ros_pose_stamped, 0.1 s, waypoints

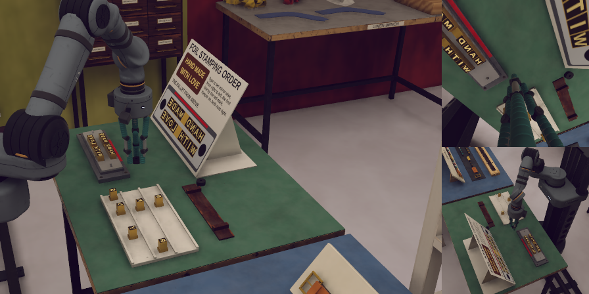R 464 174 56, 0 -1 -100, 98 21 0, 23. Base. Camera 80 -1230 853, 37 81 -47, 91 -40 2
pose: {position: {x: 0.4639, y: 0.1741, z: 0.0556}, orientation: {x: 0.630, y: 0.777, z: -0.002, w: 0.002}}
gripper: {position: 0.0233}
base: {forward: 0.0000, left: 0.0000, turn_left: 0.000}

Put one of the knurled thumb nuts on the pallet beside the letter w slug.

pose: {position: {x: 0.4552, y: 0.1808, z: 0.0554}, orientation: {x: 0.525, y: 0.851, z: -0.004, w: -0.001}}
gripper: {position: 0.0143}
base: {forward: 0.0000, left: 0.0008, turn_left: 0.000}
